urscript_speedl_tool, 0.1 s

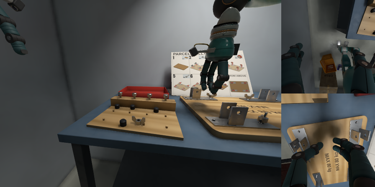R 241 61 316, 2 100 6, 20 -7 98, 24, tips 0 -22 145, 12 20 146, -12 20 146. L -324 -45 221, -1 100 0, 99 1 -13, 126, tips 0 75 145, 12 -74 147, -12 -74 147. Base. Camera 155, 0 25 97, 100 0 0

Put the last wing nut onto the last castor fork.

speedl(in_tool([0.196, -0.120, 0.002, 0.02, 0.01, 0.08]), a=5) # right
rq_move(206) # right
set_thumb([0.000, 0.000, 0.000]) # right
set_index([0.000, 0.000, 0.000]) # right
set_middle([0.000, 0.000, 0.000]) # right
speedl(in_tool([0.000, 0.000, 0.000, 0.00, 0.00, 0.00]), a=5) # left
rq_move(0) # left
set_thumb([0.000, 0.000, 0.000]) # left
set_index([0.000, 0.000, 0.000]) # left
set_middle([0.000, 0.000, 0.000]) # left
set_base([0.000, 0.000, 0.00])
